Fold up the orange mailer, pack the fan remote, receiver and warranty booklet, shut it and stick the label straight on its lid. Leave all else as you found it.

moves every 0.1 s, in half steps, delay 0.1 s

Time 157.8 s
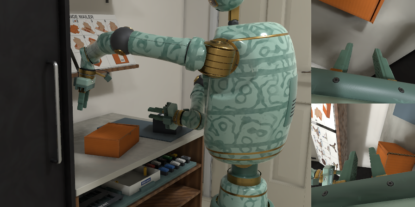C512 R502601683412497547514594531024e571574723 L433589649484599503486500401040e482517590

B464486448
B468488453
B477491467
hold
hold
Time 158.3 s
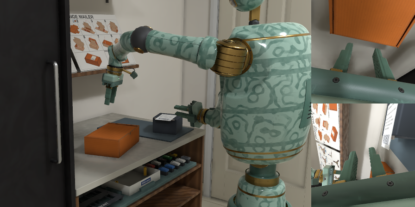C512 R531601695419497559517594529024e600574724 L458587671483598505471500404040e494517604

hold
hold
hold
hold
hold
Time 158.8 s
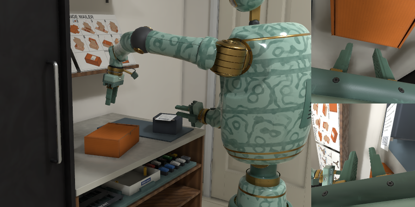C512 R531601695419497559518594529024e600574724 L457588671484599505471500404040e494517604

hold
hold
R487516498486504505500
R471534496472508512500
R460548493460512518500
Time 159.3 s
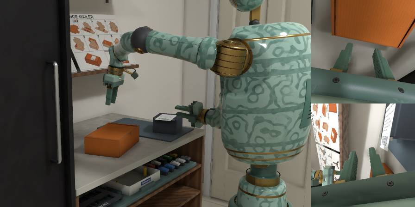C512 R529602695420498560517595525024e600575723 L457588671484599505471500404040e494517604

R458552497454514519500
R466546512462512515500e486516475
R478532531475508511500
R488516541
R496508539494500501476
